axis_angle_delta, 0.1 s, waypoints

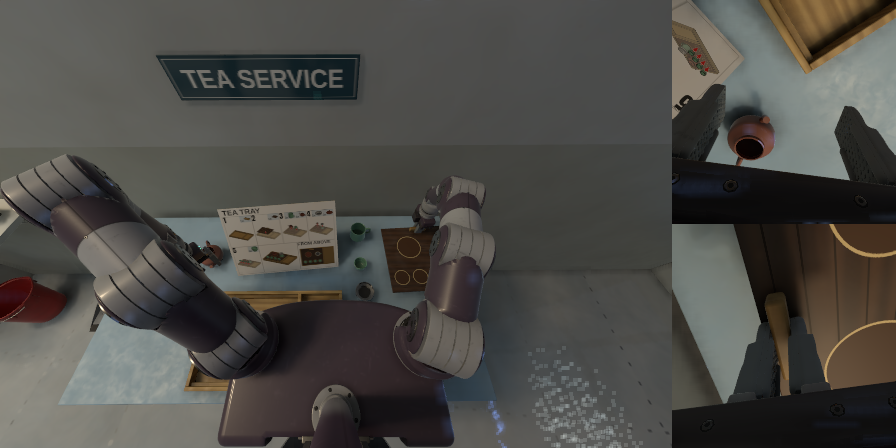R 534 -360 63, 2 0 -100, -100 -6 -2, 14. L 282 440 198, -1 0 -100, -71 70 0, 94. Base. Head 0 57. Camera 14 0 906, 54 0 -84, 0 -100 0

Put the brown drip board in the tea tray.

right position: -0.1 0.0 4.2; rotation: 0.26 0.92 -0.28 0.8; gripper: 0.0
left position: -0.1 0.0 0.0; rotation: -0.34 -0.91 -0.25 0.5
base: 0.1 0.0 0.0
head: 0.0 -0.2
